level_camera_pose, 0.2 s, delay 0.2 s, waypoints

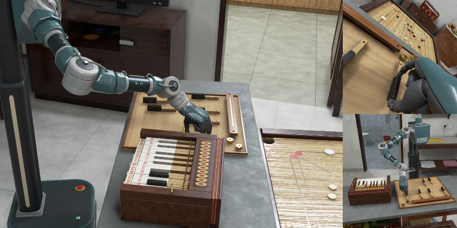R 122 925 1507, 6 100 0, 99 -6 -12, 36, tips 17 12 125, 20 82 125, 6 43 74, -10 40 66, -21 39 60. Base. Camera 960, 1 49 87, 100 -2 0
R530731627506600500599494488036t500500500i500500500m500500500r500500500l500500500 B500500500

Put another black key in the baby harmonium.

R530731627506600500599494488020t500507500i501494500m500501500l500501500
